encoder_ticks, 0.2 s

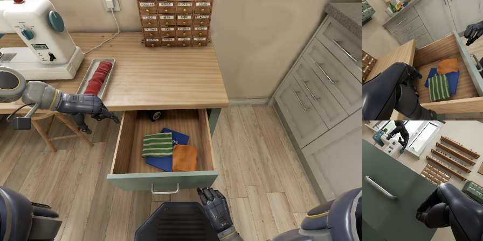R joints 69 -53 10 92 89 -104 -141, 225 -70 106, 75 33 -58, 52 24 82, 0, tips 15 41 125, 17 52 126, 7 43 68, -10 41 61, -21 40 55. L joints 84 92 -95 103 -51 63 121, 388 257 305, -4 -13 -99, -36 93 -10, 55, tips 15 1 125, 15 -95 126, 7 -44 74, -10 -40 66, -21 -39 60. Torso joints 427. Base. Head 0 55. Camera 103 2 745, 57 0 -82, 0 -100 0
2836,1445,2162,3093,3058,868,439,0,15,41,125,17,52,126,7,43,68,-10,41,61,-21,40,55,2999,3090,970,3220,1473,2766,3420,55,15,1,125,15,-95,126,7,-44,74,-10,-40,66,-21,-39,60,427,0,0,2048,2048,2674

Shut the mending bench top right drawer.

2841,1437,2151,3085,3056,872,426,0,16,46,123,17,48,125,7,43,69,-10,41,61,-21,40,55,3044,3073,986,3187,1483,2800,3382,62,15,6,125,15,-99,126,7,-43,74,-10,-40,66,-22,-39,59,426,0,0,2048,2049,2674
